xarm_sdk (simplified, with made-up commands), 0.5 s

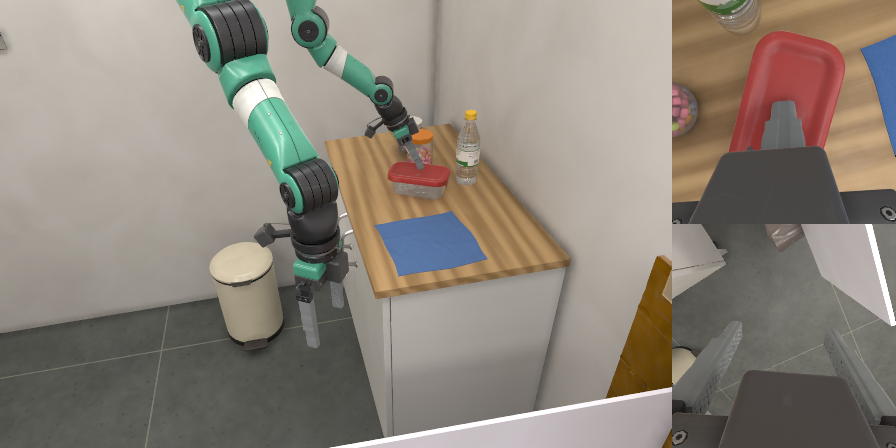R 360 -419 198, 0 0 -100, 0 -100 0, 80. L 293 311 89, 39 16 -91, 37 -93 0, 0. Base. Camera 654 -913 771, -38 73 -56, 91 42 -8
right.set_servo_cartesian([360.0, -419.1, 198.1, 180.0, 0.0, 0.0])
right.set_gripper_position(850)
left.set_servo_cartesian([293.4, 311.4, 89.4, -180.0, -24.8, 22.0])
left.set_gripper_position(0)
base.move(0.0, 0.0, 0.0)

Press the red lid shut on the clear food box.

right.set_servo_cartesian([360.2, -419.0, 198.2, 180.0, 0.0, 0.0])
left.set_servo_cartesian([293.4, 311.6, 70.0, -180.0, -24.9, 22.0])
left.set_gripper_position(1)
base.move(0.0, 0.1, 0.0)
